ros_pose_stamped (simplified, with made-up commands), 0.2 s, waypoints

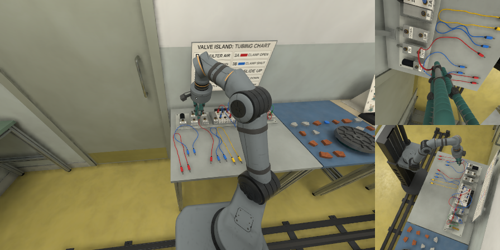R 575 49 177, 19 -2 -98, -54 -84 -8, 14. Base. Head -5 44. Camera 22 162 635, 72 -6 -69, -9 -100 0
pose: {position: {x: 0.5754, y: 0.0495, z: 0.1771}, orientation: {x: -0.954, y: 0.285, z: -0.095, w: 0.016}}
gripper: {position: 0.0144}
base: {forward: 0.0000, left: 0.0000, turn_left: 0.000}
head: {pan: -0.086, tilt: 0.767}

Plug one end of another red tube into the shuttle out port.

pose: {position: {x: 0.6047, y: 0.0520, z: 0.1801}, orientation: {x: -0.947, y: 0.270, z: -0.170, w: 0.037}}
gripper: {position: 0.0005}
base: {forward: 0.0000, left: -0.0001, turn_left: 0.000}
